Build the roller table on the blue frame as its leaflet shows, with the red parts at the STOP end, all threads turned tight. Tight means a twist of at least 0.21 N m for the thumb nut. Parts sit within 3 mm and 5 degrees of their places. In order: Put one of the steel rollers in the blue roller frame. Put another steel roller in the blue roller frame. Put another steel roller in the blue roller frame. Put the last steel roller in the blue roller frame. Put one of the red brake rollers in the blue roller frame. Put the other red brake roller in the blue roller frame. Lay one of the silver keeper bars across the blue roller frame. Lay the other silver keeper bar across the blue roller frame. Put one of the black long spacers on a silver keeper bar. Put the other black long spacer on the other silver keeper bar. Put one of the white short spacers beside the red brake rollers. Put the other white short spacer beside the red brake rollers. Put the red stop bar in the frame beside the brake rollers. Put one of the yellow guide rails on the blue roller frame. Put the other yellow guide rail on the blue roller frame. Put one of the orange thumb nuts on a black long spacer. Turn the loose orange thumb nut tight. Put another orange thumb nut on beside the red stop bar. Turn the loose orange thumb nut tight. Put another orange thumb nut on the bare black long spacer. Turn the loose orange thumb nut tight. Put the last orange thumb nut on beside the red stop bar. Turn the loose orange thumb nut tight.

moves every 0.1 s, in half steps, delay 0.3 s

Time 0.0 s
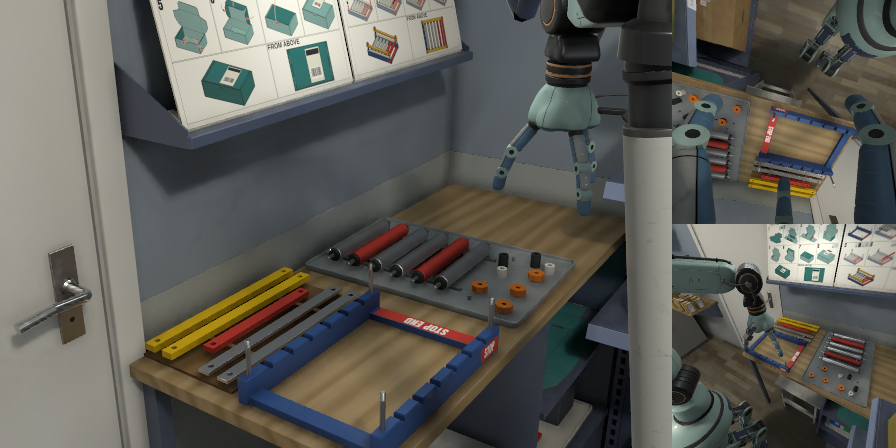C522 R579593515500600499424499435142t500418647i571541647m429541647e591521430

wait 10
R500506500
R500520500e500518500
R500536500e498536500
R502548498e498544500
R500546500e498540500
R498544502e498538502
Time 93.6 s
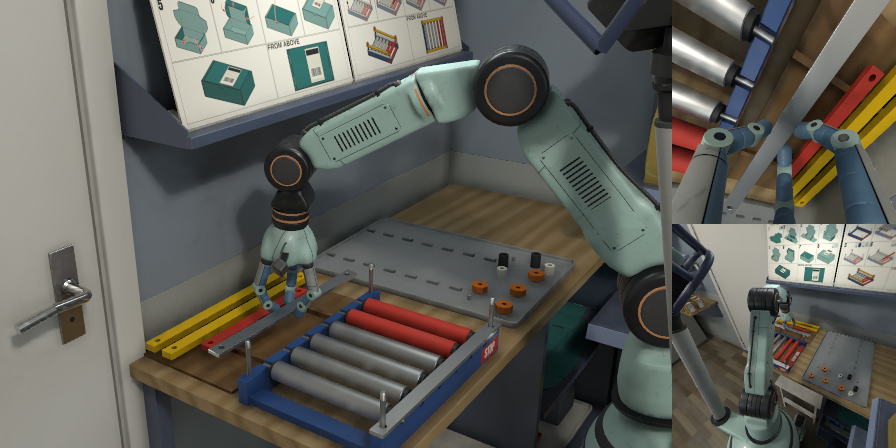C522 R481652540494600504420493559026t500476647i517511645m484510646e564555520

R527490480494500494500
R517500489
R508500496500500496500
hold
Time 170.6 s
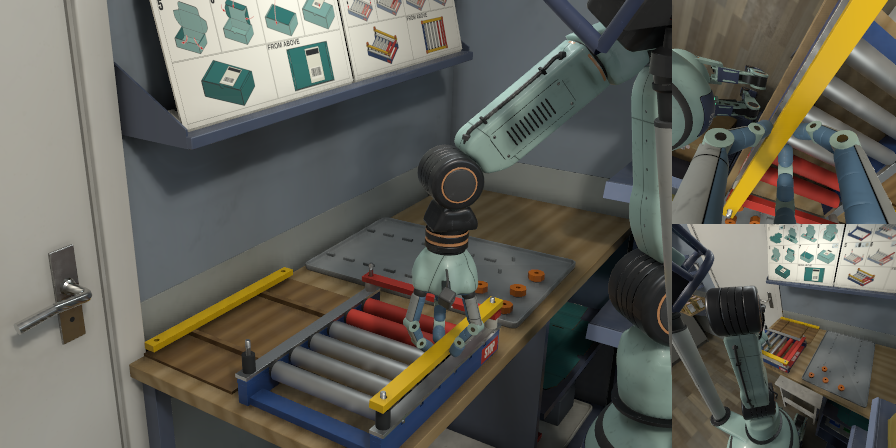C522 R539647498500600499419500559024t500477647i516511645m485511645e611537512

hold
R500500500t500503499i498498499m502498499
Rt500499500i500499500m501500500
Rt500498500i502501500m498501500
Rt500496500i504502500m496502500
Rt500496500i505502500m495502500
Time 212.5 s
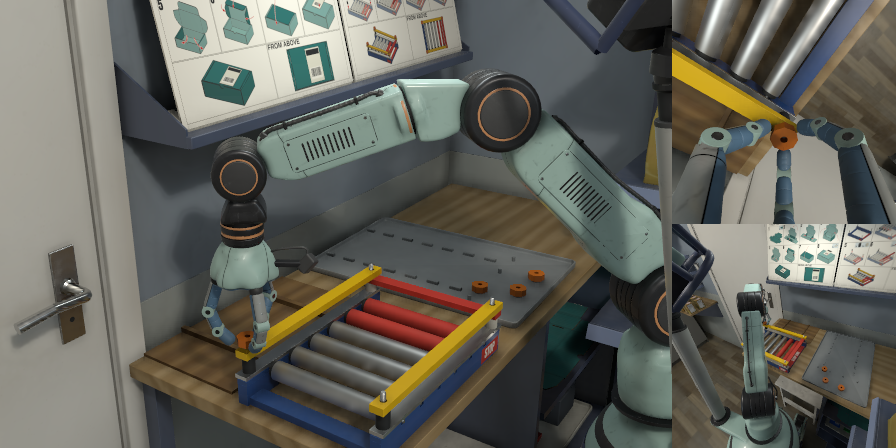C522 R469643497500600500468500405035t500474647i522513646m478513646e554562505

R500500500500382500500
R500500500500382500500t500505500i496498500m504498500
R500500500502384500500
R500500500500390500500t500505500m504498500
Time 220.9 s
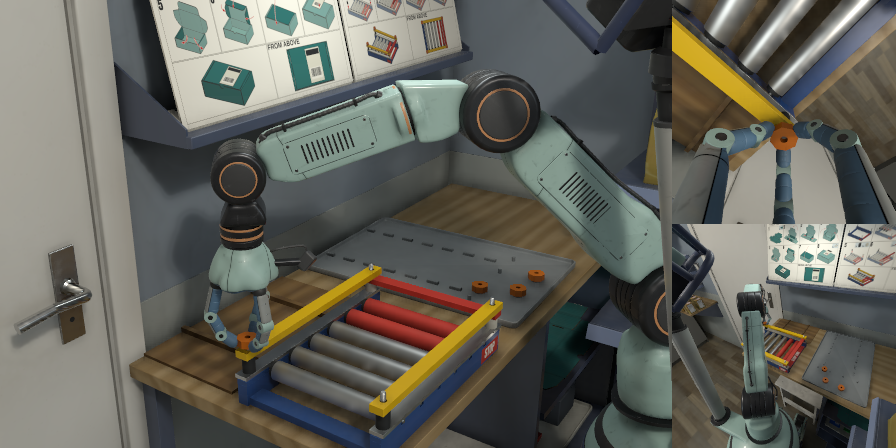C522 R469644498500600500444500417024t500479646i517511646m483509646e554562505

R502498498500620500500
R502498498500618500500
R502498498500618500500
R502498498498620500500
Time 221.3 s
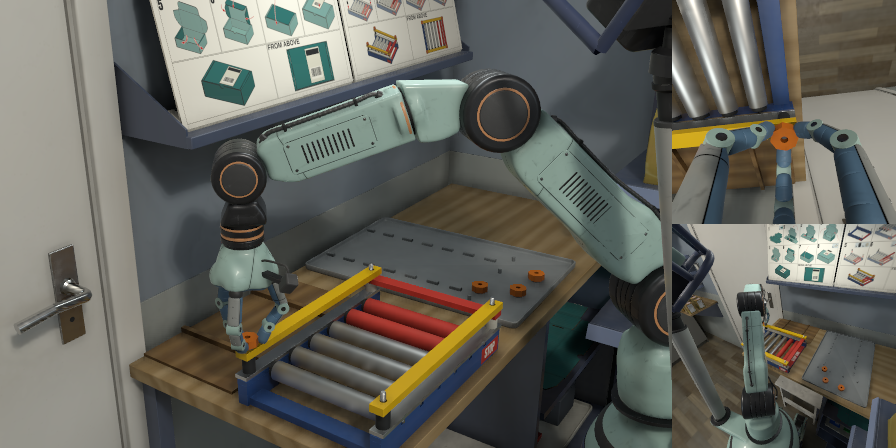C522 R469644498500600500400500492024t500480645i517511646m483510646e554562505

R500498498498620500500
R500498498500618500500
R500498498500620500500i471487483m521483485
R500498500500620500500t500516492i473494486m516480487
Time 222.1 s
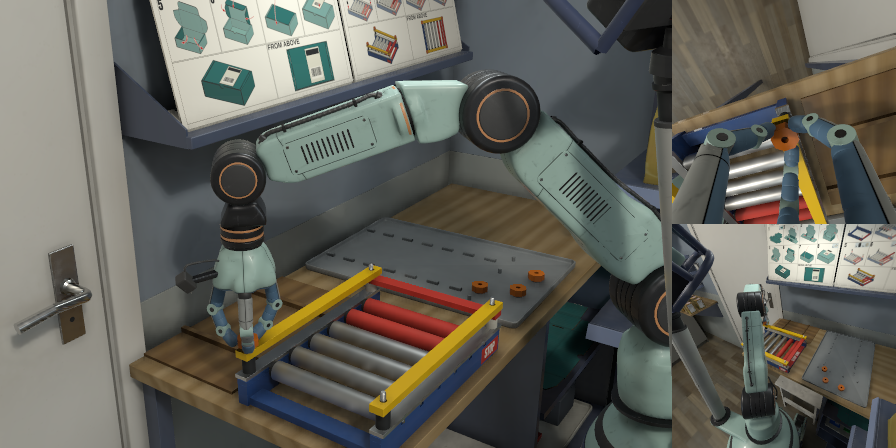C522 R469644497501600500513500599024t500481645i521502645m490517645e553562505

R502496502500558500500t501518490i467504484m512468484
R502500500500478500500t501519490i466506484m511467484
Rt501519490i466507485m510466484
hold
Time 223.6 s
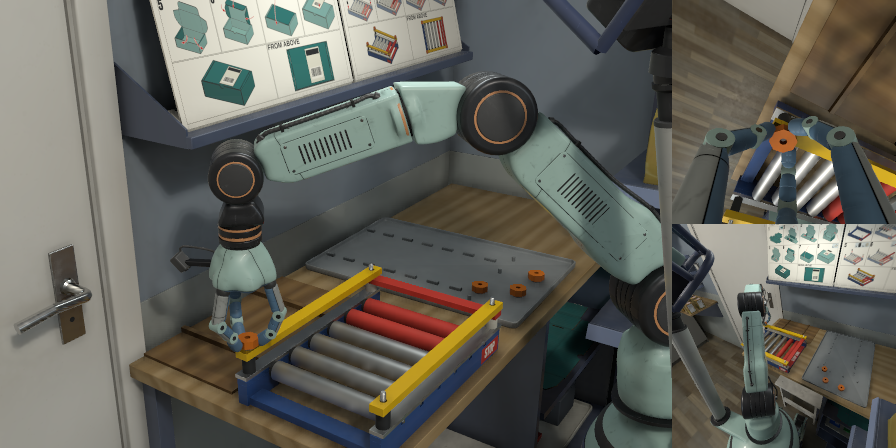C522 R469644498501600499563500577024t500480645i519503645m486516646e553563505

hold
Rt500499500i501502500
Ri500502500
R500496500
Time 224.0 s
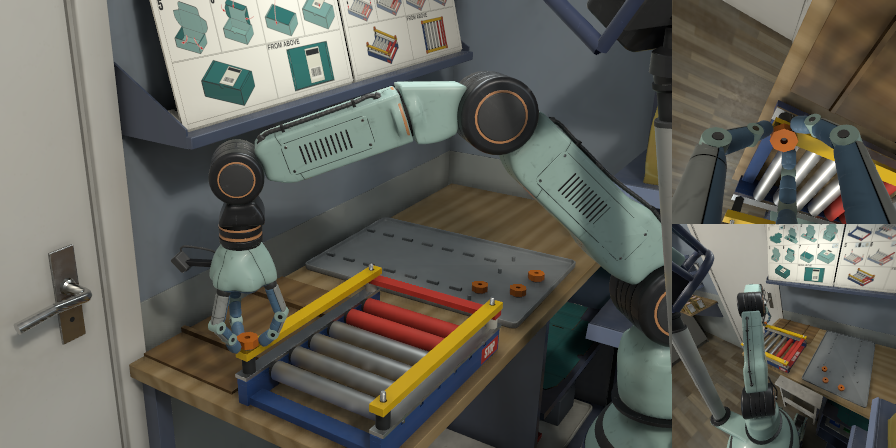C522 R469644497501600499564500577031t500476645i522505645m483517646e553563505

R502484498
R504472500500496500500i500500499
R512466507500484500500i500499500
R527468522500468500500t500499500i501502500m498499500
R551474543498450500500t500498500i502505501m497498500
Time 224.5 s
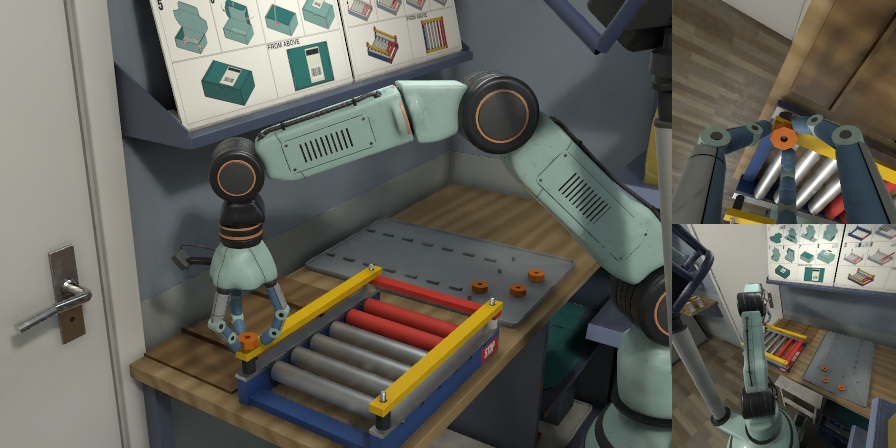C522 R469642497501600499564500577033t500476645i523507646m481517646e554562505

R572482560498436500500t500498501i501506501m496497501
R589492575500432500500t500498501
R595500581502432500500
R597504582502432500500i500502501m499499500
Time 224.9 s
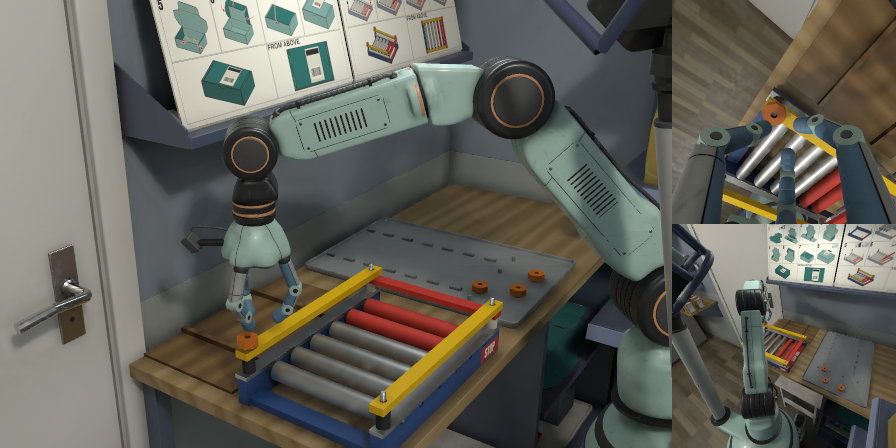C522 R477636504501600498539501592035t500475645i523510646m479516646e564554509

R601506584502430500500
R601508584500428498500t500499500
R599510584502426498500
R599512586502426500500
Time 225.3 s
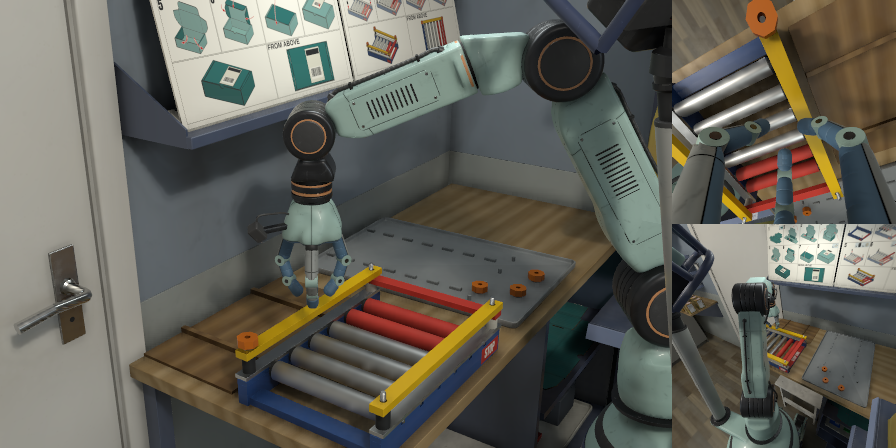C522 R495636520500600499495501600038t500473646i523513646m477514647e578546513

R597512584502426500500
R597514584502426498500
R599516584502426498500
R597520584502428498500
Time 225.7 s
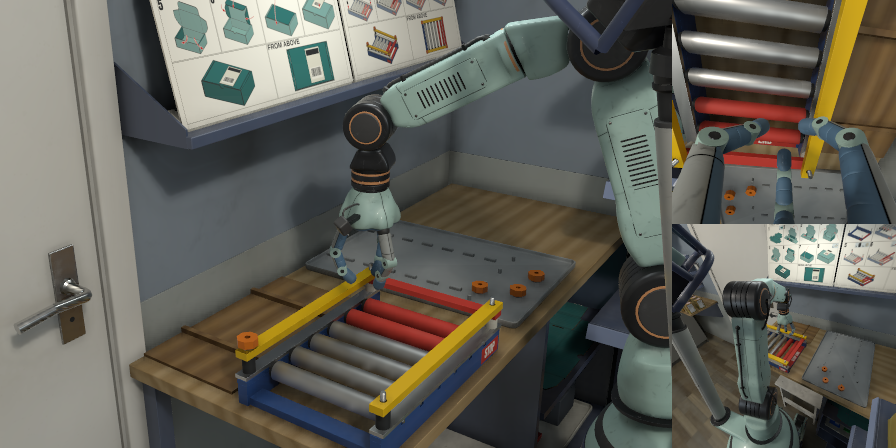C522 R520638540499600499438501578039t500472646i524514647m477514647e596539513

R597526584502430498500
R595532585502430498500
R593536581502432498500
R587542575502434498500
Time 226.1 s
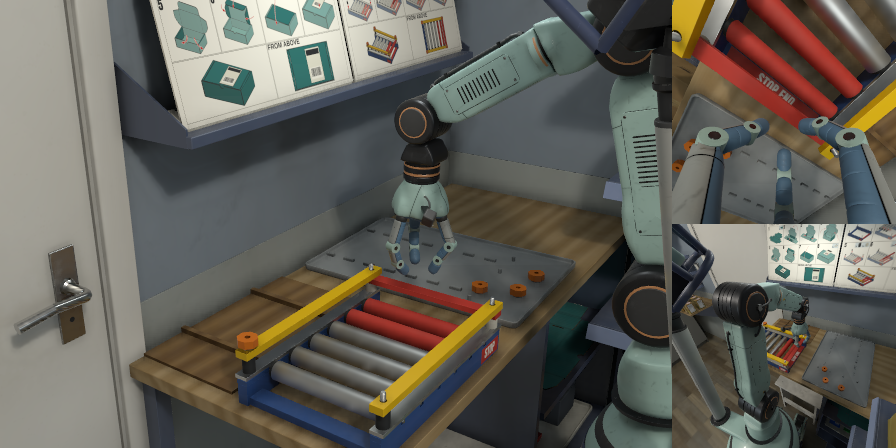C522 R541642559499600498406500534039t500472646i524514647m477514647e601538512

R576544566504440498500
R557542553502450498500
R542536540502462498500
R526526527502474498500
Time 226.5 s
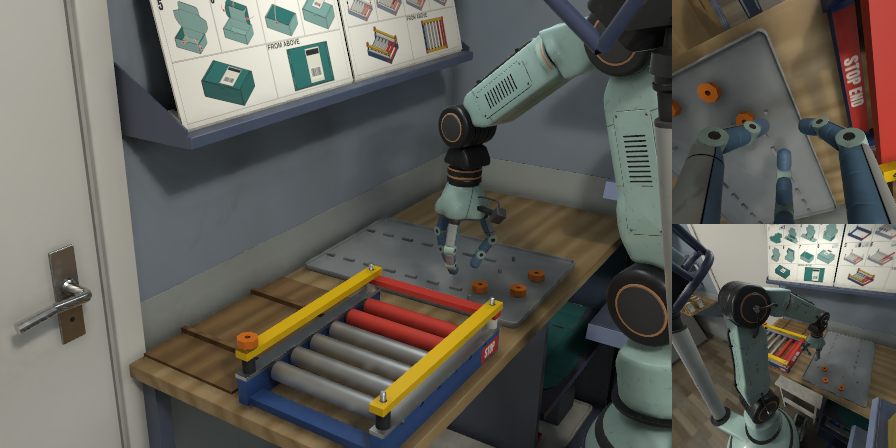C522 R560650575499600498401499485039t500472646i524514647m477514647e599539516

R515516515502484500500
hold
R502502502
R500500500
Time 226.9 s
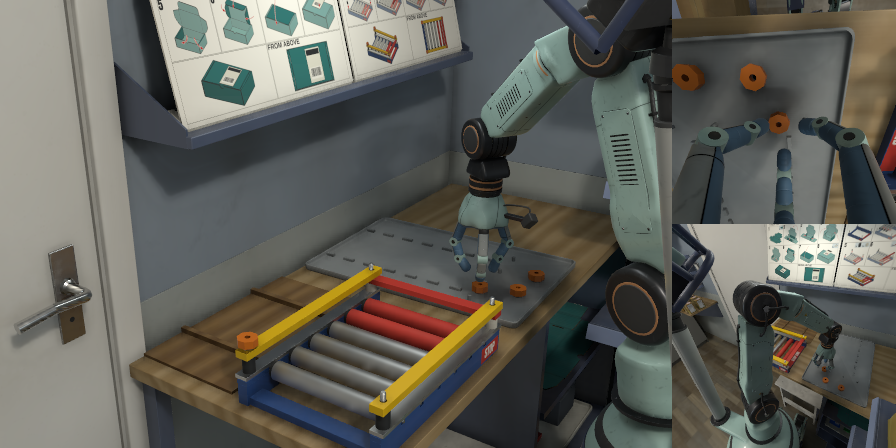C522 R569657583500600499408500460039t500472646i524514647m477514647e597540521

hold
hold
R498508502
R496518502
R498526502
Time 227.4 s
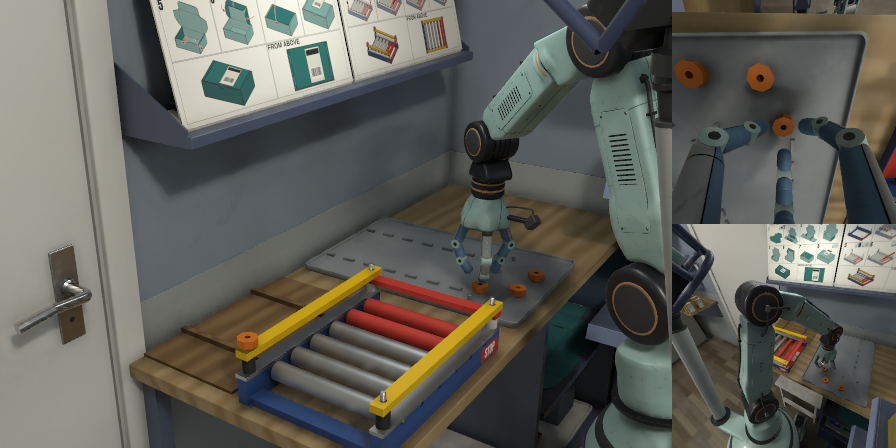C522 R569658583500600499409500459039t500472646i524514647m477514647e597540521

R500532502
R500526500
R500518500
R500508500
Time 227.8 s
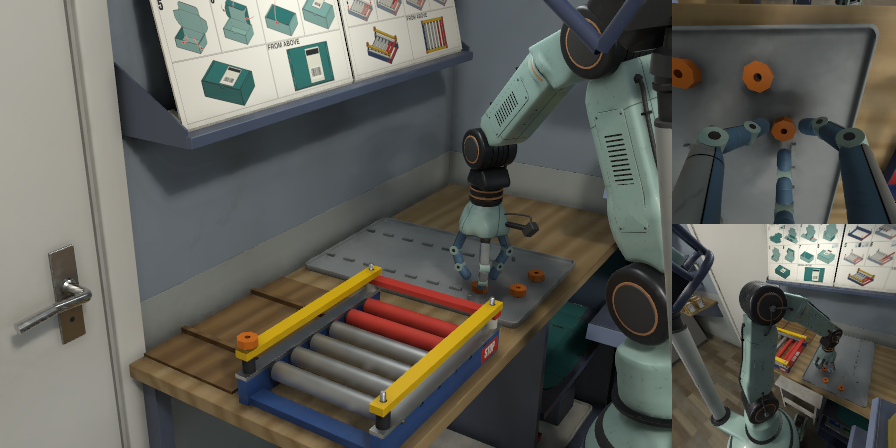C522 R569663584500600499409500459039t500472646i524514647m477514647e595542525

hold
hold
Rt500510500i495497500m504497500
hold
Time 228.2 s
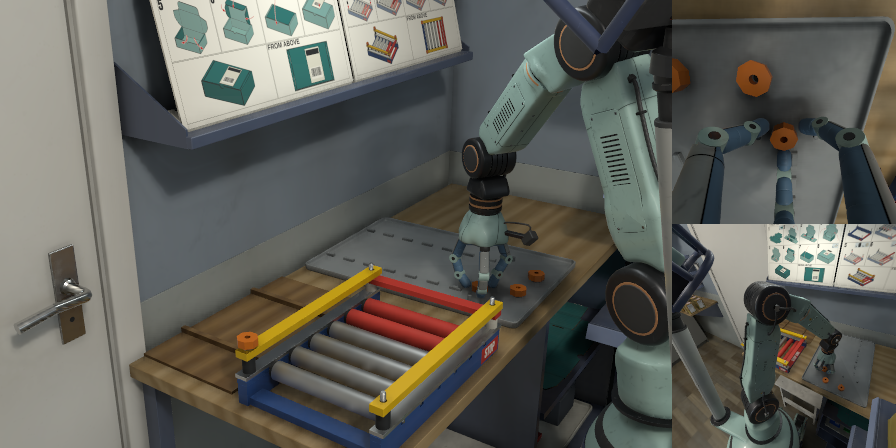C522 R569665584500600499409500459039t500472646i524514647m477514647e594542526

Rt500505500i495497500m504497500
Rt500503500i495497500m505497500
Rt500502499i497498498m503498499
R500500500500500498500t500506498i493496497m507497497
Rt500508497i491495495m508496496
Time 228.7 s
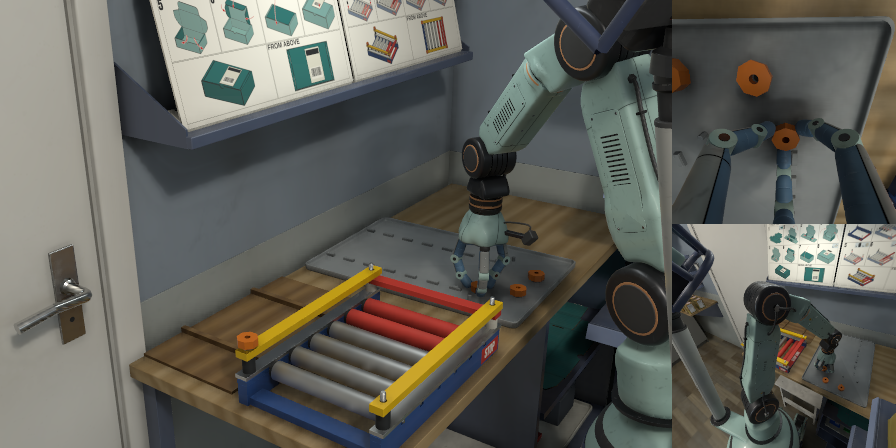C522 R569665584500600500409500459029t500480647i520512647m480512647e594542526

R500500500500500500500
R500500500
Rt500506497
hold
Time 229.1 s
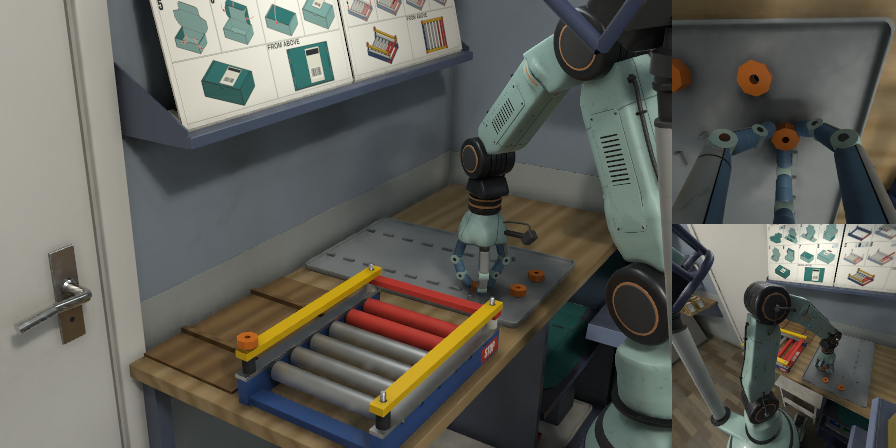C522 R569665584501600499409500459026t500481646i519511647m481511647e594542526

hold
R500490500
R500478498500498500500
R500472492500492500500
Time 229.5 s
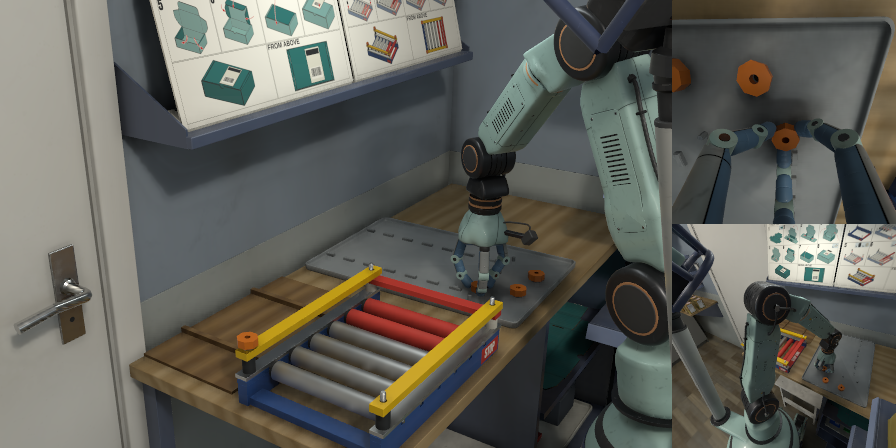C522 R569665584500600500409500459026t500481646i519511647m481511647e594542526

R497470484500482500500
R494468466500464500500
R491466446500444498500
R488458425498426498500
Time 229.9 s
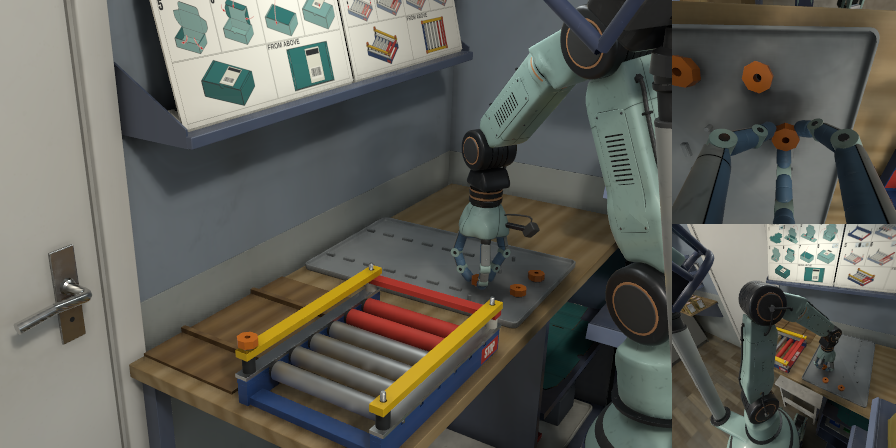C522 R569660583500600500411500455026t500481646i519511647m481511647e595541523

R485450409498410500500
R484448401498404500500
R486448401498400500500
R486450401498398500500
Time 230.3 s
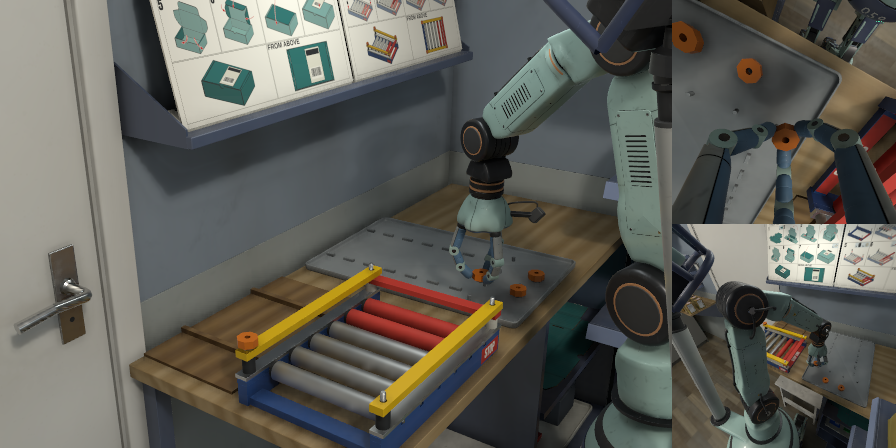C522 R566652569501600500441500419026t500481646i519511647m481511647e601538512

R490454402496400500500
R493466412496408500500
R496480426498420500500
R499492442498434500500
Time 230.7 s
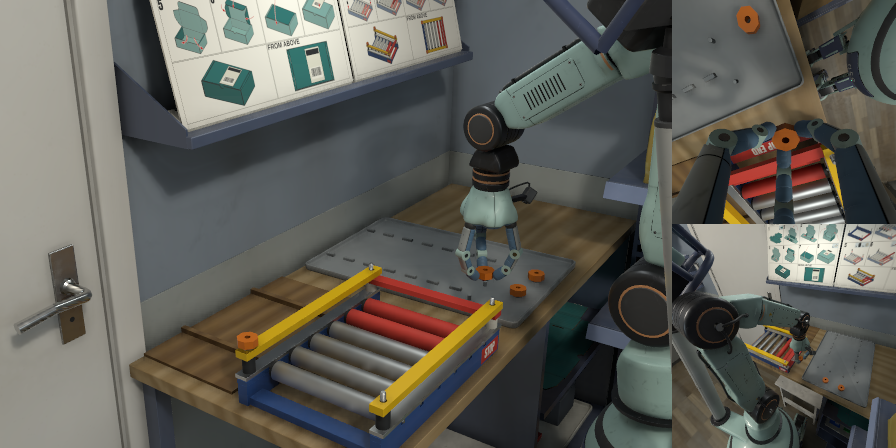C522 R563640545501600500521500402026t500481646i519511647m481511647e621536495

R501500456498450500500
R502504470498466500500
R501504482500480500500
R500502492500490500500t500506498m507495497
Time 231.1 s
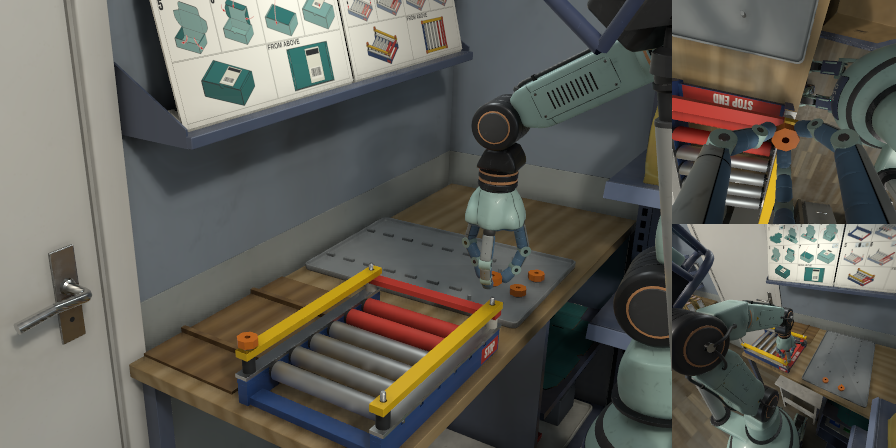C522 R563637532501600500566500425026t500481646i519511647m481511647e632537494

R500500498
hold
hold
Ri493494496m508496496
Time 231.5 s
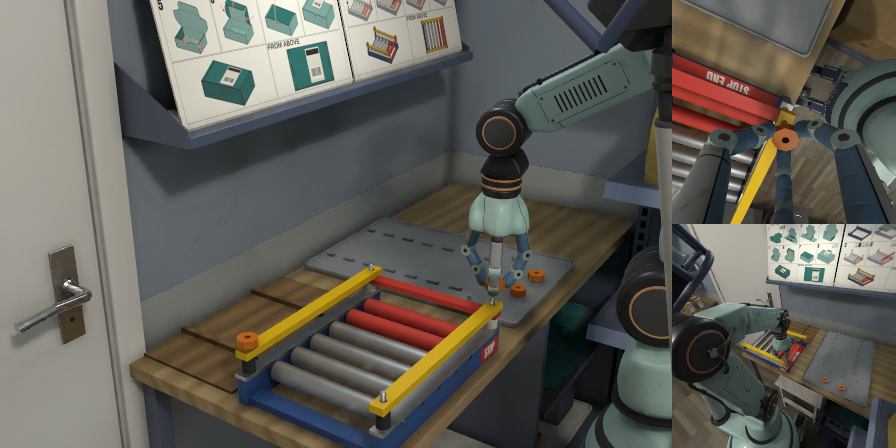C522 R563638530501600500573500432026t500481646i519511646m481510647e634538495

hold
hold
R500502500
R500508500500500502500
